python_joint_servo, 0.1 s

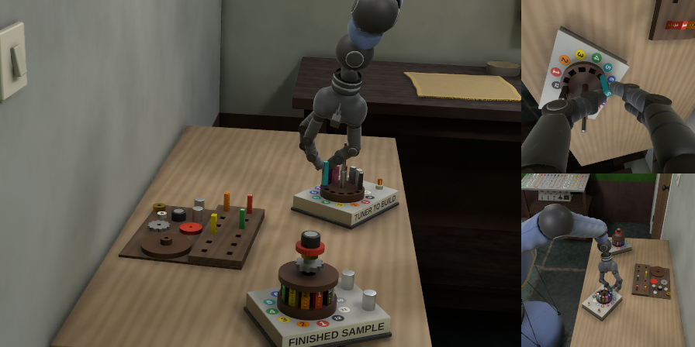R joints 131 20 -135 121 -64 11 -169, 684 -183 124, 14 -27 -95, 96 -20 20, 15, tips 0 -13 177, 15 11 179, -15 39 178. Torso joints 565. Base. Camera 788 1602 718, 2 -94 -33, -100 -3 4
arm.servo_j([2.283, 0.355, -2.354, 2.106, -1.119, 0.197, -2.947])
arm.gripper.move(0.015)
arm.move_thumb(0.000, -0.013, 0.177)
arm.move_index(0.015, 0.011, 0.179)
arm.move_middle(-0.015, 0.039, 0.178)
torso.move(0.565)
base.move(0.000, 0.000, 0.000)

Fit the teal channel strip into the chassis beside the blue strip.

arm.servo_j([2.281, 0.358, -2.356, 2.110, -1.116, 0.191, -2.954])
arm.gripper.move(0.001)
arm.move_thumb(0.000, -0.011, 0.176)
arm.move_index(0.015, 0.005, 0.177)
